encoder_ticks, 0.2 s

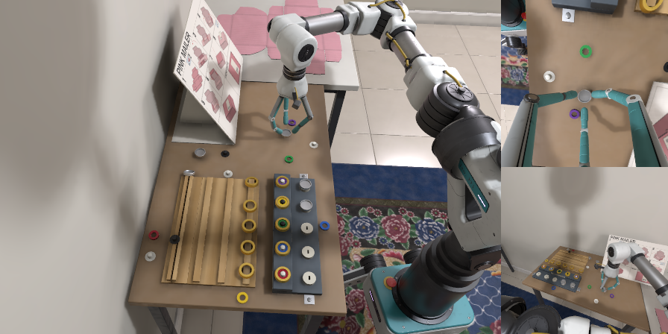R joints 113 94 -89 118 -86 98 -122, 413 -419 34, 0 0 -100, 83 -56 0, 34, tips 0 -23 198, 20 12 198, -20 12 198. Torso joints 164. Camera 651 394 907, -10 -61 -79, -99 14 2
3332,3115,1039,3385,1064,3168,661,34,0,-23,198,20,12,198,-20,12,198,164

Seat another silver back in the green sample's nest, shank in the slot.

3318,3118,1029,3388,1054,3146,660,39,0,-26,199,23,13,199,-23,13,199,164
